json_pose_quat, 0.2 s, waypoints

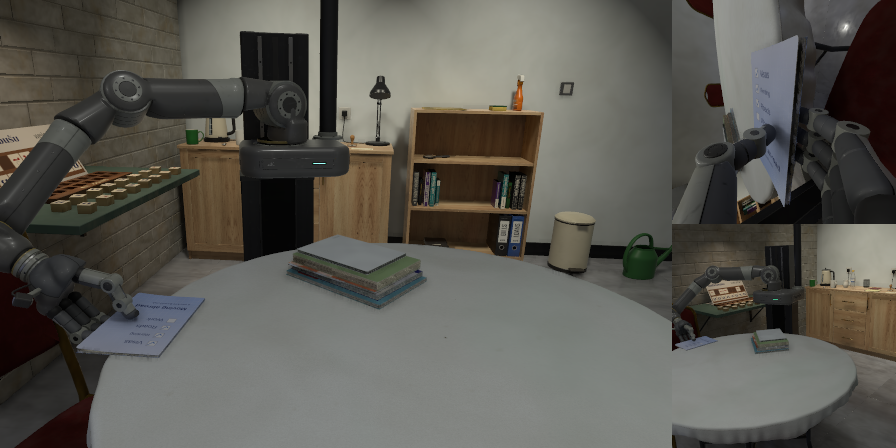R 506 -343 5, 24 81 -53, -15 -51 -85, 20, tips 0 -23 175, 30 17 178, 0 20 178, -30 18 178. Base. Camera 1353 -110 434, -94 20 -29, 20 98 2
{"arm": {"position": [0.506, -0.343, 0.005], "rotation": [0.479, -0.867, 0.123, -0.069], "gripper": 0.020, "thumb": [0.000, -0.023, 0.175], "index": [0.030, 0.017, 0.178], "middle": [0.000, 0.020, 0.178], "ring": [-0.030, 0.018, 0.178]}, "base": [0.000, 0.000, 0.000]}

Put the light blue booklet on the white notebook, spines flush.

{"arm": {"gripper": 0.013, "thumb": [0.000, -0.019, 0.175], "index": [0.030, 0.012, 0.178], "middle": [0.000, 0.016, 0.178], "ring": [-0.030, 0.013, 0.178]}}
